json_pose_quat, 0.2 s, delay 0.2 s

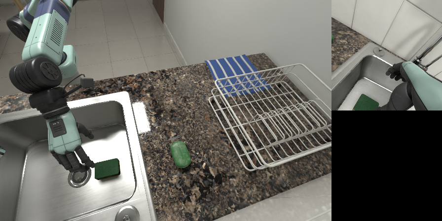R 717 249 966, 14 17 -97, 99 -1 14, 82, tips 15 -2 124, 21 95 125, 4 95 125, -12 96 122, -28 97 106. Camera 907 403 1428, -49 20 -85, 29 96 6
{"arm": {"position": [0.717, 0.249, 0.966], "rotation": [0.013, -0.703, -0.702, -0.112], "gripper": 0.082, "thumb": [0.015, -0.002, 0.124], "index": [0.021, 0.095, 0.125], "middle": [0.004, 0.095, 0.125], "ring": [-0.012, 0.096, 0.122], "little": [-0.028, 0.097, 0.106]}}

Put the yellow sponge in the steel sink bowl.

{"done": true}
